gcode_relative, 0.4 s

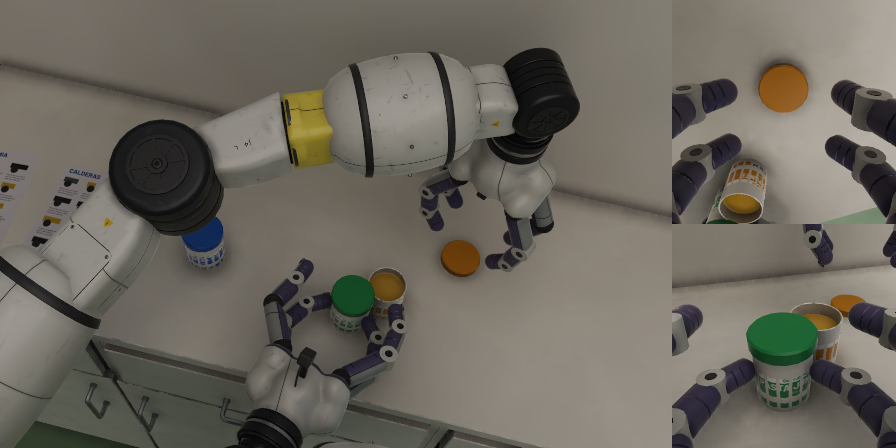R 661 196 79, 94 27 -21, 27 -96 0, 133, tips 30 -87 235, 29 72 234, -29 38 232, -29 -42 235. L 901 132 115, 0 0 -100, 9 -100 0, 85, tips 30 55 235, 29 -55 235, -29 -56 235, -29 55 235. Camera 263 -56 1110, 41 31 -86, 68 -73 6

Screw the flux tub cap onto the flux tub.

T1 G91 G1 X0.0 Y0.0 Z0.0 A0.0 B0.0 C0.0 S132.6
T2 G91 G1 X-1.6 Y-0.1 Z-63.8 A0.0 B0.0 C0.0 S69.8
T2 M100 (thumb) 0.0 -6.0 0.1
T2 M100 (index) 0.0 5.0 0.1
T2 M100 (middle) 0.0 5.0 -0.3
T2 M100 (ring) 0.0 -5.1 -0.3
